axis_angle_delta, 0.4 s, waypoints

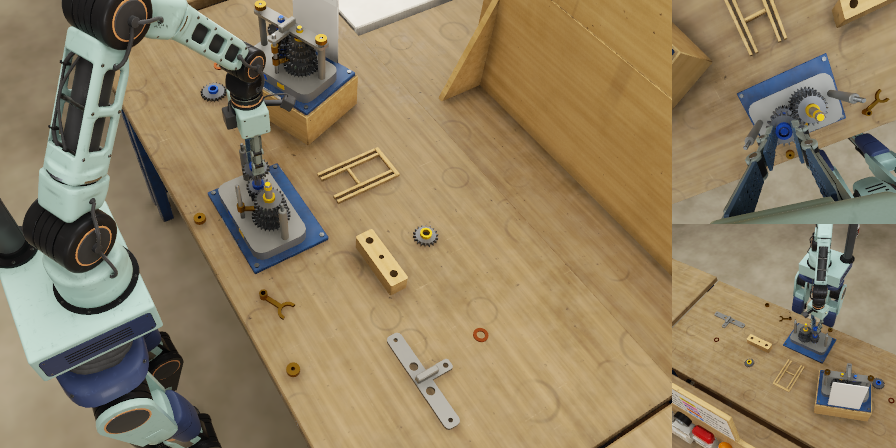R 420 179 173, -1 -1 -100, -14 -99 1, 26. Base. Camera 86 -751 1301, 29 50 -81, 87 -50 0

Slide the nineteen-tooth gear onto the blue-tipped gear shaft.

position: -0.1 0.1 -4.0; rotation: 0.42 -0.91 0.01 0.1; gripper: 0.0
base: 0.0 0.0 0.0
